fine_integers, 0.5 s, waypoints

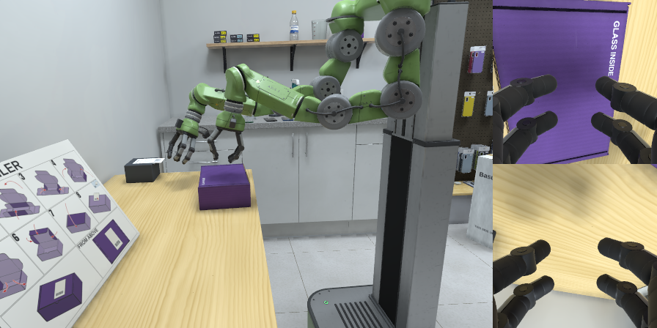R 727 -131 115, 40 29 -87, -51 86 5, 40, tips 18 -28 146, 18 28 147, -18 28 147, -18 -28 146. L 554 28 148, 24 0 -97, 97 1 24, 32, tips 18 25 146, 18 -23 145, -18 -23 145, -18 24 145. Base. Camera 552 1085 404, -6 -96 -26, -100 8 -4
72674,-13085,11451,-6862,25523,2525,3980,1817,-2799,14642,1842,2781,14709,-1842,2784,14679,-1842,-2781,14647,55429,2761,14820,20822,21001,2603,3185,1816,2471,14552,1842,-2313,14539,-1842,-2333,14545,-1842,2351,14548,0,0,0

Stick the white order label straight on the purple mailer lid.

73476,-15779,11680,-1778,25721,3084,3993,1815,-2808,14640,1842,2792,14704,-1842,2771,14674,-1842,-2791,14641,62239,5362,17096,21155,21414,1979,4070,1815,2844,14665,1842,-2783,14661,-1842,-2749,14642,-1842,2804,14641,4,-4,-2
